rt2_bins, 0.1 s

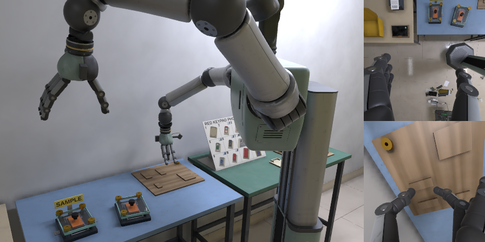R 399 -599 884, -1 0 -100, -33 95 0, 37, tips 0 -28 145, 23 102 129, 0 26 146, -23 99 133. L 591 257 1387, 20 -17 -97, -87 -49 -9, 126, tips 0 76 145, 23 -74 147, 0 -74 147, -23 -74 147. Base. Camera 337 1012 1588, -2 -96 -29, -100 1 1

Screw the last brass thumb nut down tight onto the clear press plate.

0 119 112 128 128 128 145 180 128 128 128 128 128 128 128 128 128 128 128 128 128 128 128 128 128 128 0 128 128 128 128 128 128 128 128 128 128 128 128 128 128 128
